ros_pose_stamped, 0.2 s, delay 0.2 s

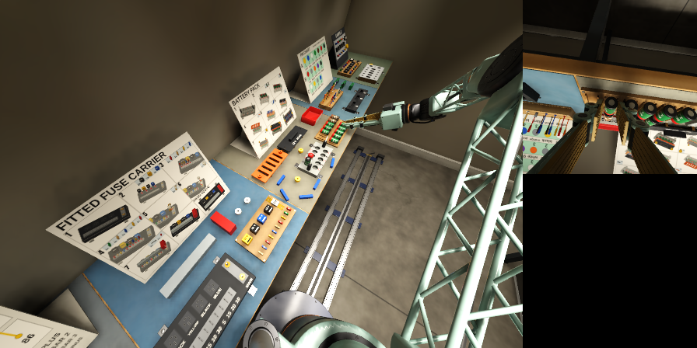R 1008 303 891, 0 82 -58, -100 0 0, 29. Base. Camera 41 252 1513, 50 34 -80, 57 -82 0
pose: {position: {x: 1.0080, y: 0.3032, z: 0.8908}, orientation: {x: -0.628, y: 0.627, z: 0.325, w: 0.326}}
gripper: {position: 0.0288}
base: {forward: 0.0000, left: 0.0000, turn_left: 0.000}

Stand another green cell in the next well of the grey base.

pose: {position: {x: 1.0079, y: 0.3033, z: 0.8907}, orientation: {x: -0.628, y: 0.627, z: 0.326, w: 0.326}}
gripper: {position: 0.0169}
base: {forward: -0.0002, left: 0.0000, turn_left: 0.000}
